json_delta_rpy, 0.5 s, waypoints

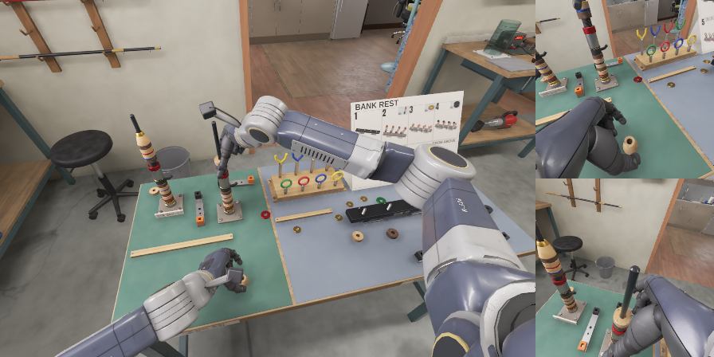R 619 4 232, 4 47 -88, 100 -9 0, 72, tips 15 -12 123, 15 105 124, 7 44 75, -10 40 65, -21 38 58. L 382 -3 49, -1 -47 -88, -100 0 1, 34, tips 15 -13 125, 15 -81 126, 6 -44 74, -10 -40 66, -21 -39 59. Base. Head -12 45. Camera 113 -17 652, 69 -15 -71, -21 -98 0

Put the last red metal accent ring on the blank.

{"right": {"position": {"x": -3.9, "y": -31.1, "z": -3.1}, "rotation": {"roll": -0.1, "pitch": 0.0, "yaw": -0.2}, "grip": 0.50, "thumb": {"thumb_x": 0.0, "thumb_y": 18.4, "thumb_z": -2.6}, "index": {"index_x": 0.0, "index_y": -15.6, "index_z": -1.2}, "middle": {"middle_x": 0.0, "middle_y": 0.0, "middle_z": 0.1}, "ring": {"ring_x": 0.0, "ring_y": 0.1, "ring_z": 0.6}, "little": {"little_x": -0.1, "little_y": 0.2, "little_z": 1.5}}, "left": {"position": {"x": 0.1, "y": 0.2, "z": -0.1}, "thumb": {"thumb_x": 0.0, "thumb_y": 0.1, "thumb_z": 0.0}, "index": {"index_x": 0.0, "index_y": -0.2, "index_z": 0.0}, "ring": {"ring_x": 0.0, "ring_y": -0.1, "ring_z": 0.0}, "little": {"little_x": -0.6, "little_y": 0.1, "little_z": 0.1}}}
